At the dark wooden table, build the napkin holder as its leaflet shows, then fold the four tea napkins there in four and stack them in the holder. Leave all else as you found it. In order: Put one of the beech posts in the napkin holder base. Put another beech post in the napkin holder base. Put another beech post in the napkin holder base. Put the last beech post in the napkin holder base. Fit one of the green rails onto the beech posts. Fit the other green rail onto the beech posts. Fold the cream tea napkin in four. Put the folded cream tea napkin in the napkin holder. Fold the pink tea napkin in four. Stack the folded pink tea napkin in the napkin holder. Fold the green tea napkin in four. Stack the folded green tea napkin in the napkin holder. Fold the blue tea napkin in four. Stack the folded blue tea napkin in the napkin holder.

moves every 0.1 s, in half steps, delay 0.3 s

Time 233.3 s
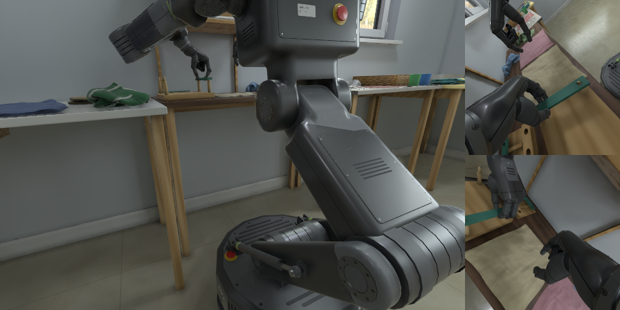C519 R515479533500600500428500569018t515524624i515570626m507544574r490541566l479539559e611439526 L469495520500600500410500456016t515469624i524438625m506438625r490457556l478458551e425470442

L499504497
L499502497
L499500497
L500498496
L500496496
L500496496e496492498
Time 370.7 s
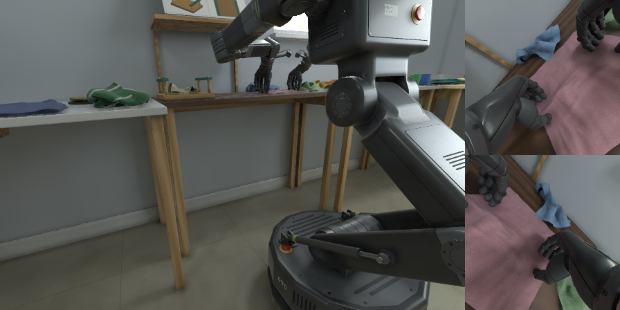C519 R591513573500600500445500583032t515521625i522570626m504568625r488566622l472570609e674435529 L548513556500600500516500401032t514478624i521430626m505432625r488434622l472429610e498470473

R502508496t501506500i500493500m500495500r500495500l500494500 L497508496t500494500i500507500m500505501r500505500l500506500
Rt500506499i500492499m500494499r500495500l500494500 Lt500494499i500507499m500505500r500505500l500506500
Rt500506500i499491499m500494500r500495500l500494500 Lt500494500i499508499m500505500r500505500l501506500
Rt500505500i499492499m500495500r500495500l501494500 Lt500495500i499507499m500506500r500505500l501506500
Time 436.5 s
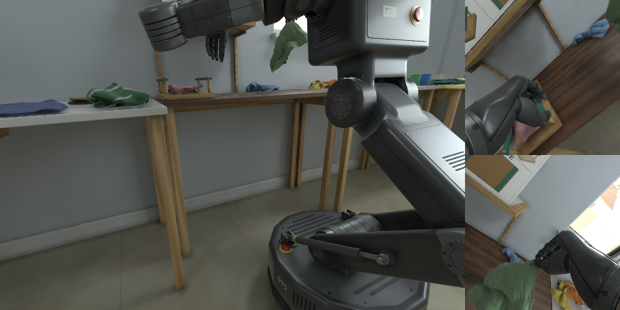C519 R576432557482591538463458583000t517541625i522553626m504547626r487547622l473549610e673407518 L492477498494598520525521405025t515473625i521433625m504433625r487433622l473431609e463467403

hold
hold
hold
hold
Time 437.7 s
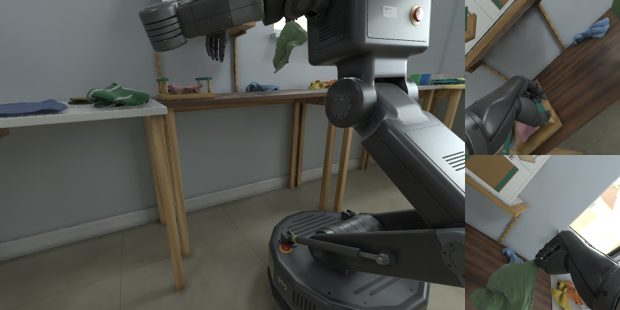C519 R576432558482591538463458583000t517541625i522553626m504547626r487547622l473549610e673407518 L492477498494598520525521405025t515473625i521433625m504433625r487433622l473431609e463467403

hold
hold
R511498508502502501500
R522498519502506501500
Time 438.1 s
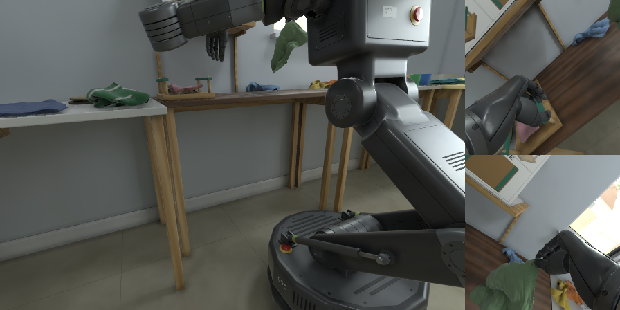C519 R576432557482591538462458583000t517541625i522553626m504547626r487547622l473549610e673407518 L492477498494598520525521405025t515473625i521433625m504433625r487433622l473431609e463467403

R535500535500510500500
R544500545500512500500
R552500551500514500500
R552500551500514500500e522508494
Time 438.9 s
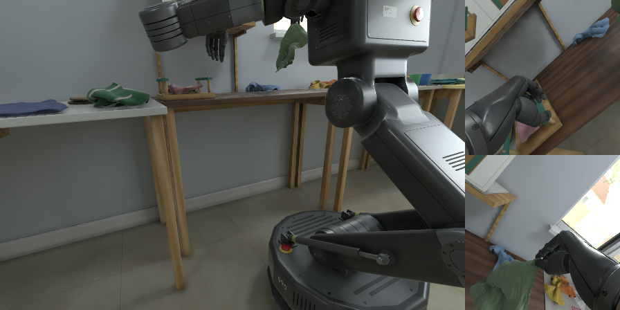C519 R586432568486591540471458586000t517541625i522553626m504547626r487547622l473549610e678410518 L493477498494598520525521405025t515473625i521433625m504433625r487433622l473431609e463467403

R550500550502516501500
R550500550502514501500
R550500550500514500500
R550500550500514500500
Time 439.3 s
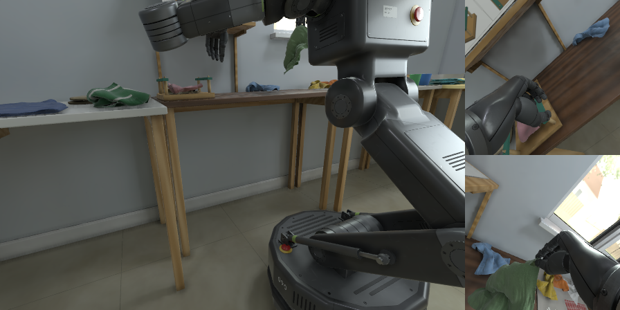C519 R595432578491591541479458588000t518541625i522553626m504546626r487547622l473549610e681412517 L493477498494598520525521405025t515473625i521433625m504433625r487433622l473431609e463467403

R547506548500514500500
R540518544502514501500
R520538527
R499554506e499512506
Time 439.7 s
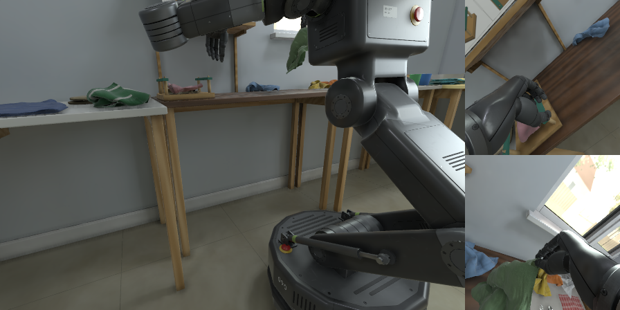C519 R604433588494591542487458590000t518541625i522553626m504546625r487547622l473549610e684414518 L493477498494598520525521405025t515473625i521433625m504433625r487433622l473431609e463467403

R477558488
R465552476498500499500
R455546471
R452542467
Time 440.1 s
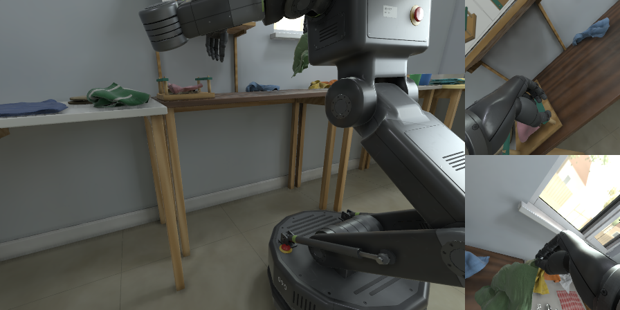C519 R609439594497590543493457590000t518541625i522553626m504546625r487547622l473549610e684417519 L493477498494598520525521405025t515473625i521433625m504433625r487433622l473431609e463467403

R450538466497500501500
R451534464496500500500
R449536463
R450534466496500498500
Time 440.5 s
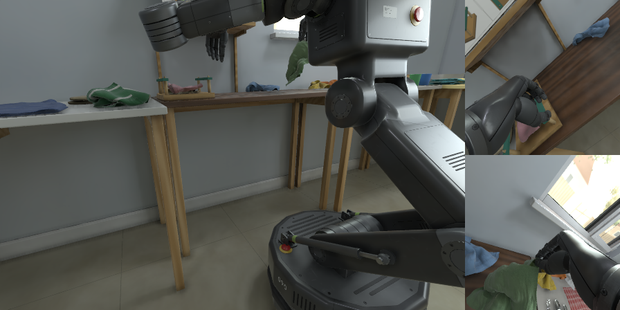C519 R601449590497591542493458590000t518541625i522553626m504546625r487547622l473549610e680418521 L493477498494598520525521405025t515473625i521433625m504433625r487433622l473431609e463467403

R448536465
R450536466497500501500
R451538464497500501500e451498514
R453536465496500500500
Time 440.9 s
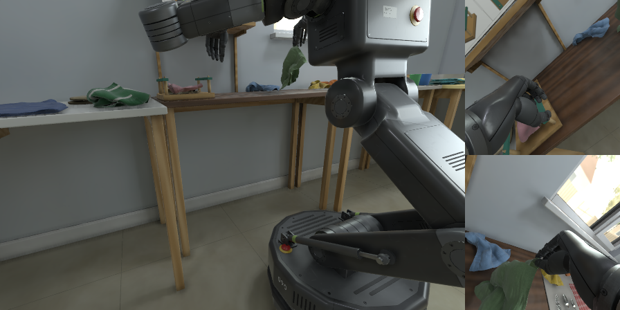C519 R591456583497592540493460591000t518541625i522553627m504546625r487547622l473549610e673418525 L493477498494598520525521405025t515473625i521433625m504433625r487433622l473431609e463467403

R453536465496498500500
R453540465493498501500
R455542466
R455540466494498499500
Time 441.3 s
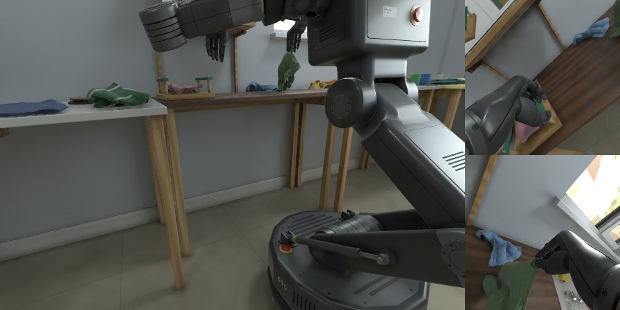C519 R582463577498592538493462592000t518541625i522553627m504546625r487547622l473549610e664418527 L493477498494598520525521405025t515473625i521433625m504433625r487433622l473431609e463467403

R455540466494498499500
R455540466
R456540464496498500500
R456540467495498502500
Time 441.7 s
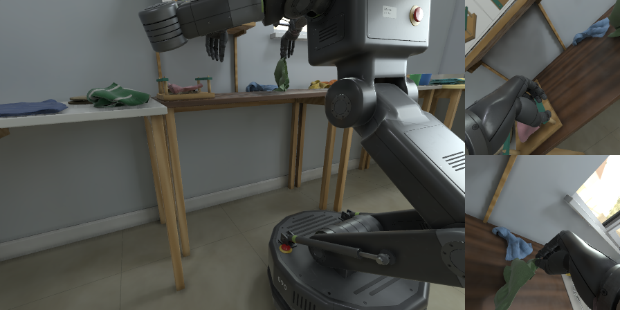C519 R573472570497594535491465593000t518541625i522553627m504546625r487547622l473549610e655420530 L492477498494598520525521405025t515473625i521433625m504433625r487433622l473431609e463467403

R456538467493498501500
R456540467493498501500
R456540464494498499500
R456540464494498499500
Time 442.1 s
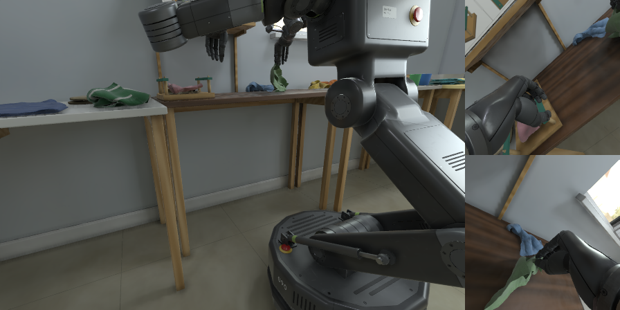C519 R564480564497595531490469594000t518541625i522553627m504546625r487547622l473549610e645422531 L492477498494598520525521405025t515473625i521433625m504433625r487433622l473431609e463467403

R456540464494496499500
R455540466493496501500
R456538467493496501500
R456538464493496501500
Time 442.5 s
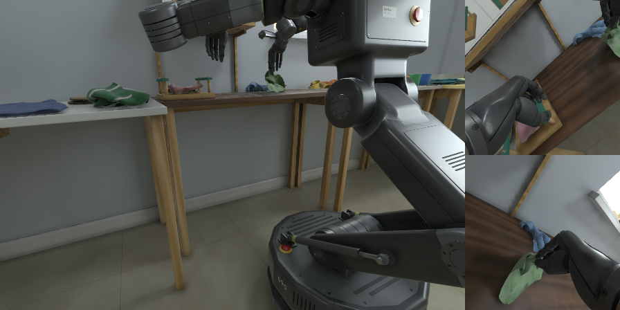C519 R555488557498596527489473596000t518541625i523553627m504546625r487547622l473549610e635426532 L492477498494598520525521405025t515473625i521433625m504433625r487433622l473431609e463467403

R456538464494496499500
R457538465494496499500
R463532471494496499500
R473522478
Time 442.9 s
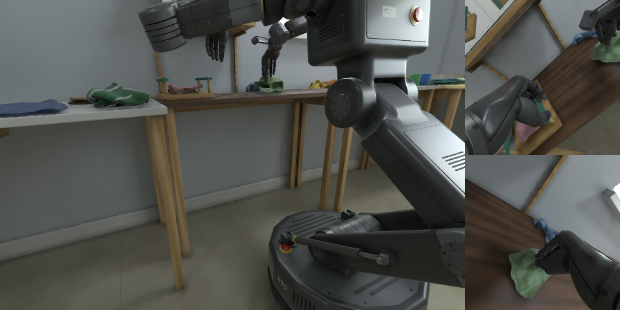C519 R546496551497597522486478596000t518541625i523553627m504546625r487547622l473549610e626431531 L492477498494598520525521405025t515473625i521433625m504433625r487433622l473431609e463467403

R486510488497498501500
hold
hold
hold
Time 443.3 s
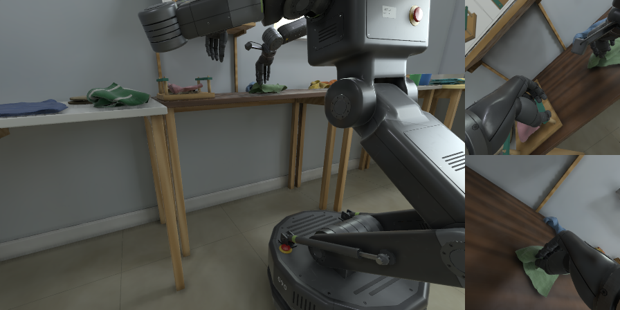C519 R538502545498598519484481597000t518541625i523553627m504546625r487547622l473549610e618435530 L492477498494598520525521405025t515473625i521433625m504433625r487433622l473431609e463467404

hold
R494496499498496499500 L503502495503504499500
R486496497498490499500 L506508489506508501500
R473496495496480500500 L508514481511512501500
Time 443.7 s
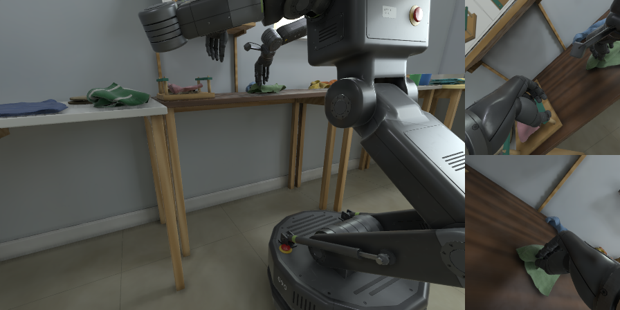C519 R538503544497598518484482597000t518541625i523553627m504546625r487547622l473549610e617436530 L492477498494598520525521405025t515473625i521433625m504433625r487433622l473431609e463467404

R465496493496474500500 L510518478512514502500
R460496494494472499500 L511520476515516501500
R458496493494472499500 L512520477515518501500
R457494495494472499500 L514522478515518501500
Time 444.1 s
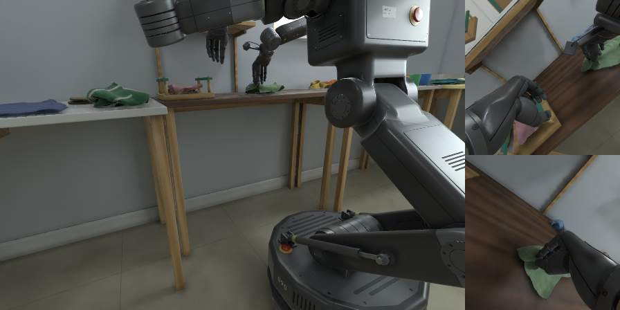C519 R534503544497599516475484596000t518541625i523553627m504546625r487547622l473549610e616436529 L493479496495597525520525405025t515473625i521433625m504433625r487433622l473431609e464465398

R459494496494472499500 L515522481515518501500
R456494497494472499500 L519522485515518501500
R455494498494472499500 L519522490515518501500
R452492501496472500500 L524526497515518501500
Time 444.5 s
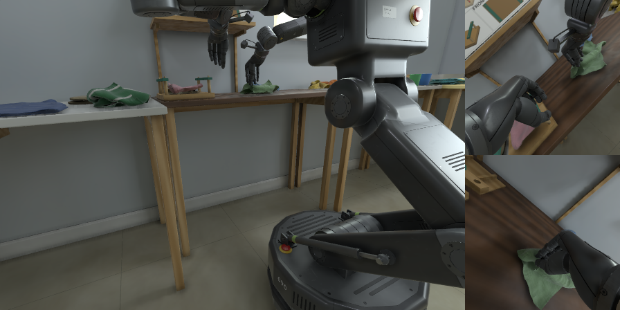C519 R526502543496599511458488590000t517541625i523553627m504546625r487547622l473549610e615436529 L495483492497594535509535407025t515473625i521433625m504433625r487433622l473431609e465454383

R450492504496474498500 L527530505514516499500
R444490506496474498500 L534530514513514498500
R442488510496476495500 L532528520513512498500
R443486512495476497500e460532481 L531526522512512500500
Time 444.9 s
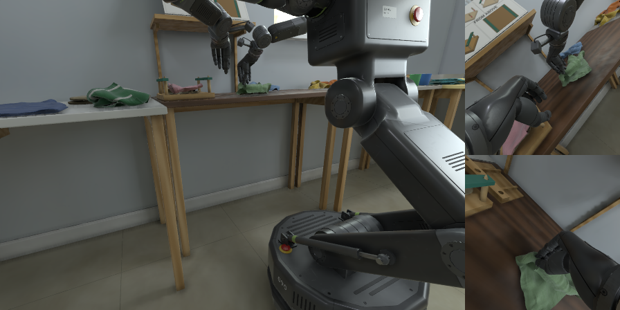C519 R517501542495600506442492581000t517541625i523553627m504546625r487547622l473549610e612437528 L499488491501590544497544410025t515473625i521433625m504433625r487433622l473431609e468443377

R445486513495476497500e455544478 L530526523512512500500
R447488514496476498500e451546473 L532526524512510500500
R448488512497478496500e441530461 L530524523510510499500
R456490510497480496500 L526520519508508498500
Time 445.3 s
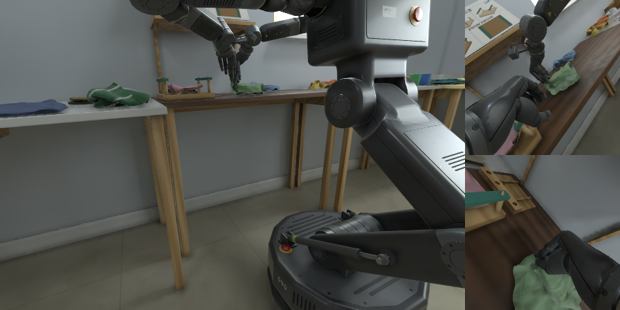C519 R505500544498600502429497571000t517541625i523553627m504546625r487547622l473549610e604440524 L505494495506586550490551414025t515473625i521433625m504433625r487433622l473431609e466451380

R467492507499484497500 L520514513507506499500
R484494505 L514508508504504500500
hold
hold
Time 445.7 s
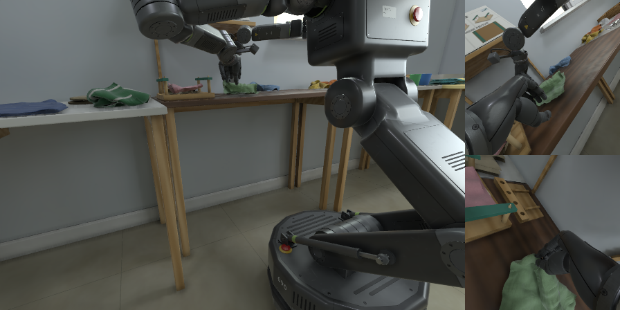C519 R496498546500600499420501560000t517541625i523553627m504547625r487547622l473549610e594447518 L510498500510583555486556418025t515473625i521433625m504433625r487433622l473431609e466462384

hold
hold
hold
L504498509500498500500
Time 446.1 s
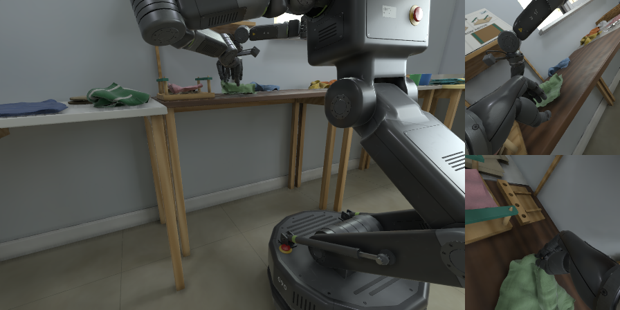C519 R494498547500600500419500558000t517541625i523553627m504547625r487547622l473549610e591448516 L511499501511582556485557419025t515473625i521433625m504433625r487433622l473431609e466465385

L508500523
L514502542497496501500
L515502556497494501500
L517502561497494501500
L518504562499494502500
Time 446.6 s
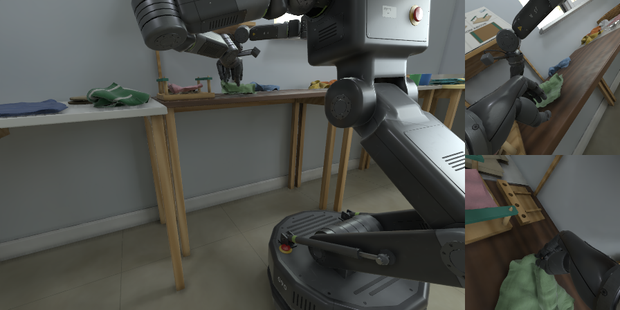C519 R494498547500600500419500558000t517541625i523553627m504547625r487547622l473549610e591448516 L511500503510582556486557419025t515473625i521433625m504433625r487433622l473431609e466467386

L518504562499494502500
L518502560499494502500
L517504561498494499500
L518508560498494499500
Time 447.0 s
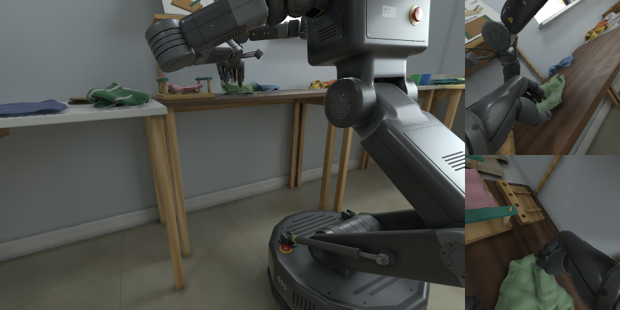C519 R494498547500600500419500559000t517541625i523553627m504547625r487547622l473549610e591448516 L514501515508583555488556418025t515473625i521433625m504433625r487433622l473431609e468479399

L518520555
L517528548
L514530537
L512524525
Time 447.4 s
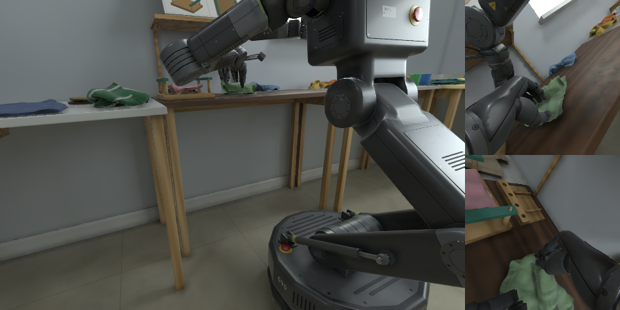C519 R494498547500600500419500559000t517541625i523553627m504547625r487547622l473549610e591447516 L517503527506584554492554416025t515473625i521433625m504433625r487433622l473431609e471487412

L508514511
hold
hold
hold
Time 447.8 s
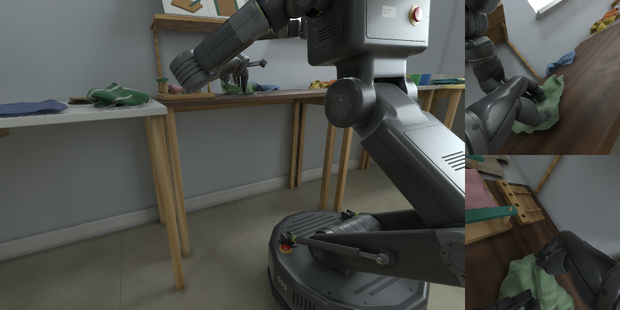C519 R494498547500600500419500559000t517541625i523553627m504547625r487547622l473549610e591447516 L519508533506584554492554416025t515473625i521433625m504433625r487433622l473431609e475493419

hold
L502496501
hold
hold
L503496499
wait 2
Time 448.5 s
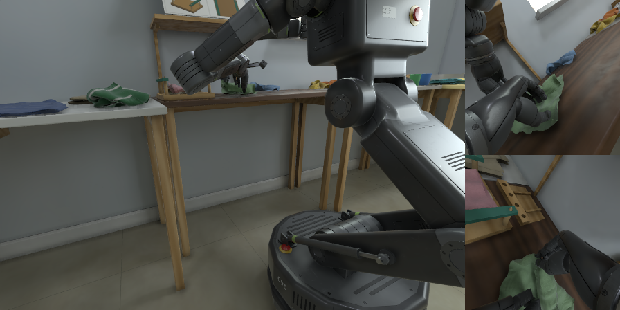C519 R494498547500600500419500559000t517541625i523553627m504547625r487547622l473549610e591447516 L519508534506584554492555417025t515473625i521433625m504433625r487433622l473431609e476493420

hold
L503498499
L503502499
L503504499
L503506499
L501506498
L501506498
L501506498
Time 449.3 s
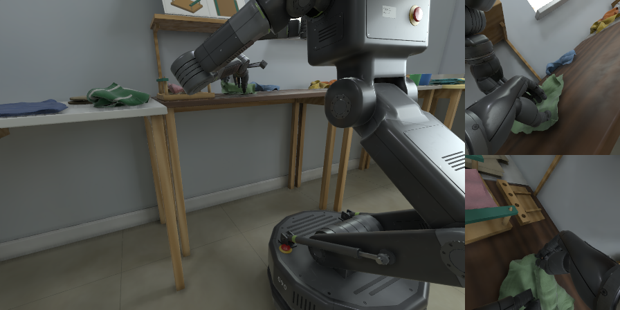C519 R494498547500600500419500559000t517541625i523553627m504547625r487547622l473549610e591447516 L519509534506584554492554417025t515473625i521433625m504433625r487433622l473431609e476494419

L503506499
L503506499
L503506499e499498502
hold
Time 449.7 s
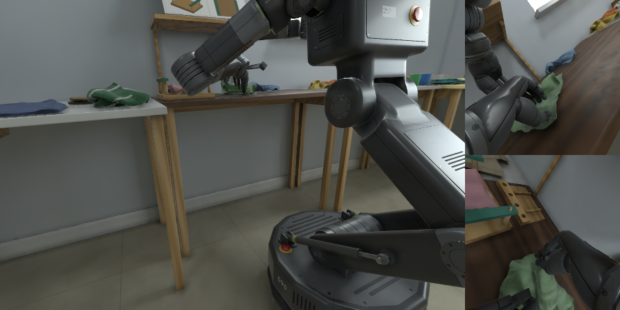C519 R494498547500600500419500559000t517541625i523553627m504547625r487547622l473549610e591447516 L519510534506584554492555417025t515473625i521433625m504433625r487433622l473431609e476494419

L503496499t501502500
L502496501
Lt501504500
Lt500502500
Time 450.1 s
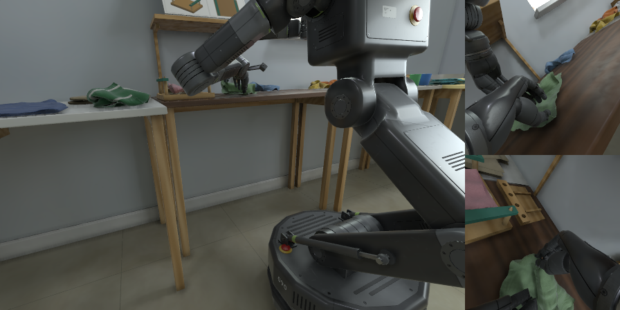C519 R494498547500600500419500558000t517541625i523553627m504547625r487547622l473549610e591448516 L519511534506584554492555417023t515471624i521433625m504433625r487433622l473431609e476494419

Lt500502500
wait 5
Lt499502501
hold
hold
hold
L501500498
L501502498
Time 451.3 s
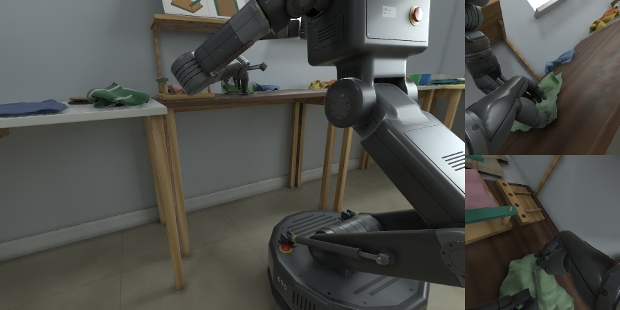C519 R494498547500600500419500559000t517541625i523553627m504547625r487547622l473549610e591447516 L519511534506584554492555417025t515473625i521433625m504433625r487433622l473431609e476494419

R502498501502500501500 L500502496
R502498505503500504500 L498500492t499503500
R499500511503500506500 L496500486t499504500
R499500515505500507500 L493500483
R496500516507500508500 L493500480
R498500517507500508500 L493498480t499505501
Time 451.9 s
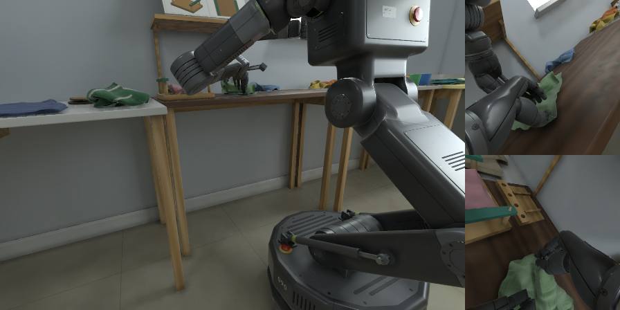C519 R494498548499600501419499558000t517541625i523553627m504547625r487547622l473549610e591448516 L518511533506584554492555417024t515472624i521433625m504433625r487433622l473431609e476494418

R496500516506500510500 L493498480t499506501
R499500515506500510500 L493500480
R499502515506500510500 L493500480
R500504513507500508500 L493500480
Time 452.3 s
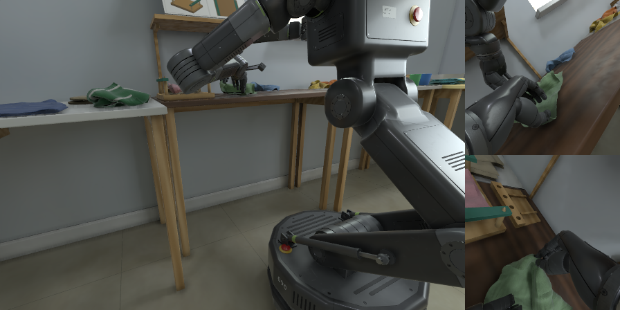C519 R492498551494600505419492558000t517541625i523553627m504547625r487547622l473549610e592449516 L517511529506584554492555417024t515472624i521433625m504433625r487433622l473431609e474493415

R499506515507500508500 L493500480
R498508512507498508500 L493500480t500506501
R500512513506498510500 L493500480
R500518513505500507500 L493500480
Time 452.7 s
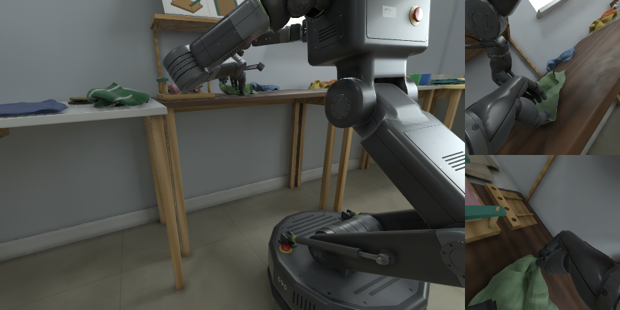C519 R491499554488599509420485558000t517541625i523553627m504547625r487547622l473549610e594450518 L515511526506584554492555417024t515472624i521433625m504433625r487433622l473431609e473491411

R500520513505502507500 L493500480
R499520511505500507500 L493500480t499507501
R501518507505500507500 L493500483
R503514506 L495500488
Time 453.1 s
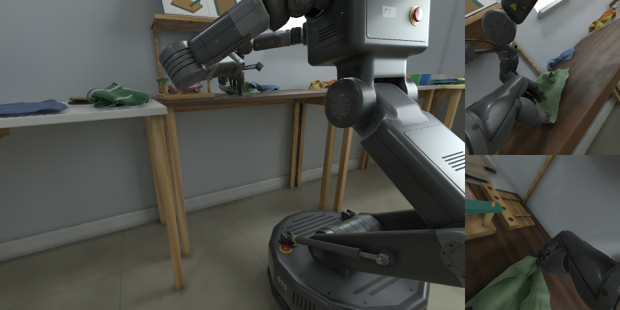C519 R490502557483598512420479557000t517541625i523553626m504546625r487547622l473549610e595452518 L513511522506584554492555417025t515472624i521433625m504433625r487433622l473431609e472489407

R503506504503500504500
hold
hold
Lt498507501
